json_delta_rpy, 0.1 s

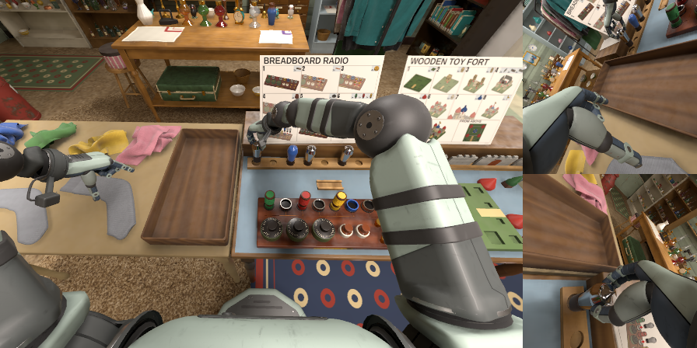R 634 33 886, 0 0 -100, 72 70 0, 32, tips 13 17 104, 20 62 105, 5 61 105, -8 34 50. L 402 388 975, 0 0 -100, -86 50 0, 61, tips 12 11 103, 13 -89 104, 5 -36 62, -9 -34 55. Base. Camera 128 15 1396, 59 0 -81, 2 -100 1

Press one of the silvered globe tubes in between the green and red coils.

{"right": {"position": {"x": -17.2, "y": -9.0, "z": 8.2}, "rotation": {"roll": 0.0, "pitch": 0.0, "yaw": -1.3}, "grip": 0.22}}
